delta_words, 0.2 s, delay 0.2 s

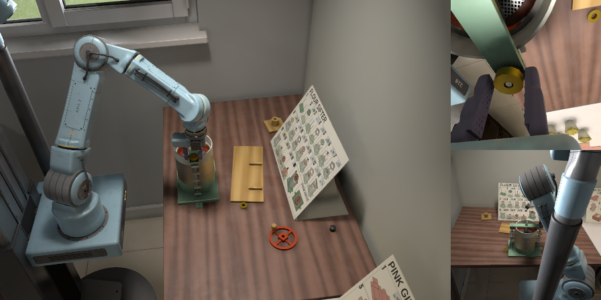R -122 935 1023, 0 100 -1, 100 0 -1, 34. Camera 1153, -2 67 75, 100 4 0

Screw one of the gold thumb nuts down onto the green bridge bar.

R left 7 up 1 away 13 ccw 53
